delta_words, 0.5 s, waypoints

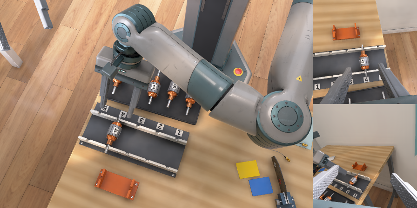R -320 659 437, 34 36 -87, -89 42 -18, 128. L -102 777 292, -22 91 -35, -94 -10 33, 64. Camera 1719, 0 93 36, 100 0 0

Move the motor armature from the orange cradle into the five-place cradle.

R right 0 tipaway 0 L right 3 up 20 away 3 tipaway 0
